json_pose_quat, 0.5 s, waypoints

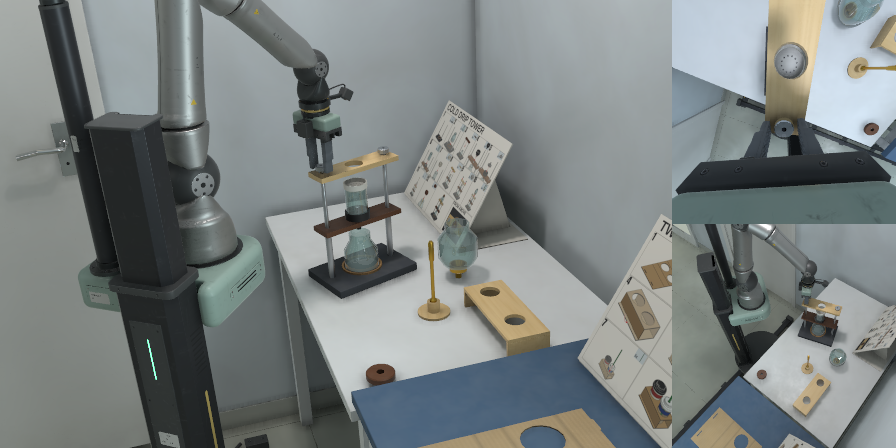R 333 -145 307, 1 0 -100, -41 -91 0, 38. Base. Camera -1237 -926 954, 82 40 -41, 40 -91 -9
{"arm": {"position": [0.333, -0.145, 0.307], "rotation": [0.002, -0.978, 0.211, -0.002], "gripper": 0.038}, "base": [0.000, 0.000, 0.000]}

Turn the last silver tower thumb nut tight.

{"arm": {"rotation": [-0.001, -0.934, -0.357, -0.003]}}
